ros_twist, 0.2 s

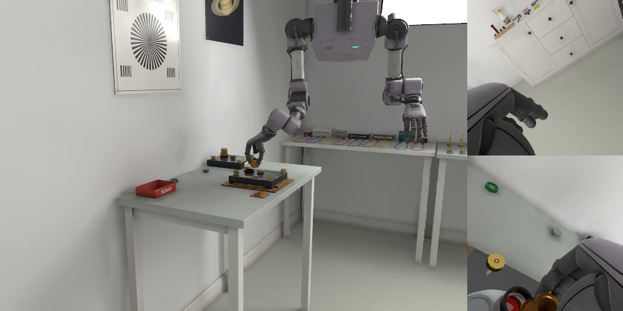R 382 -337 93, -1 -1 -100, -35 -94 1, 26, tips 14 26 124, 22 67 125, 5 67 125, -12 42 56, -28 40 51. L 310 280 215, 0 0 -100, -100 0 0, 96, tips 15 12 123, 26 -105 124, 5 -107 125, -16 -106 122, -40 -102 103. Base. Camera 1988 88 434, -93 -30 -19, -31 95 0

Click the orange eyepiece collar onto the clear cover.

right_twist: {linear: {x: 0.024, y: -0.040, z: -0.006}, angular: {x: 0.00, y: 0.00, z: 0.00}}
right_gripper: {position: 0.012}
right_thumb: {thumb_x: 0.000, thumb_y: 0.000, thumb_z: 0.000}
right_index: {index_x: 0.000, index_y: 0.000, index_z: 0.000}
right_middle: {middle_x: 0.000, middle_y: 0.000, middle_z: 0.000}
right_ring: {ring_x: 0.000, ring_y: 0.000, ring_z: 0.000}
right_little: {little_x: 0.000, little_y: 0.000, little_z: 0.000}
left_twist: {linear: {x: 0.000, y: 0.000, z: 0.000}, angular: {x: 0.00, y: 0.00, z: 0.00}}
left_gripper: {position: 0.096}
left_thumb: {thumb_x: 0.000, thumb_y: 0.000, thumb_z: 0.000}
left_index: {index_x: 0.000, index_y: 0.000, index_z: 0.000}
left_middle: {middle_x: 0.000, middle_y: 0.000, middle_z: 0.000}
left_ring: {ring_x: 0.000, ring_y: 0.000, ring_z: 0.000}
left_little: {little_x: 0.000, little_y: 0.000, little_z: 0.000}
cmd_vel: {linear: {x: 0.000, y: 0.000}, angular: {z: 0.00}}
